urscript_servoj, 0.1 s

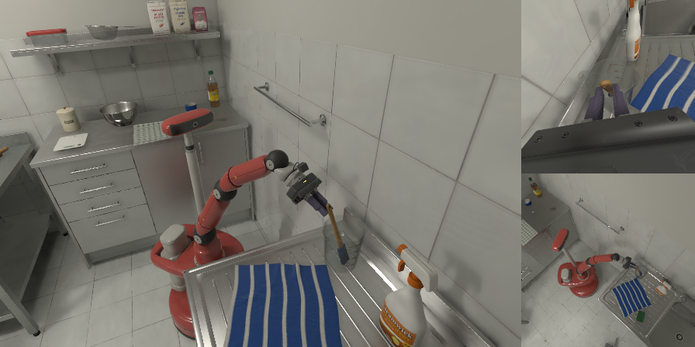R joints 7 23 -11 34 0 61 5, 692 -158 1069, 83 -30 -47, -34 -94 0, 17. Torso joints 188. Camera 822 -875 1641, -37 77 -52, 91 41 -5
servoj([0.1180, 0.4075, -0.1984, 0.6001, -0.0002, 1.0582, 0.0933])
rq_move(217)
set_torso([0.188])

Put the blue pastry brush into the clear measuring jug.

servoj([0.1177, 0.4067, -0.1985, 0.6014, -0.0005, 1.0569, 0.0935])
rq_move(161)
